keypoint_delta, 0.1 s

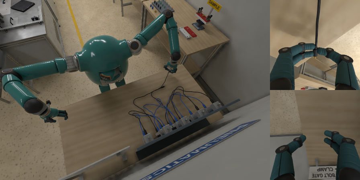R -477 798 205, 0 100 -1, 92 0 40, 50, tips 0 -34 146, 12 33 147, -12 33 147. L 345 931 703, 7 99 15, -90 0 43, 6, tips 0 13 129, 12 -8 130, -12 -11 131. Base. Camera 974, 2 88 47, 100 -2 0

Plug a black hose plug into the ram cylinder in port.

R500500500496501498504501501t500500500i500500500m500500500 L480452479510500497497500498t500486491i500510493m500513492 B500500500
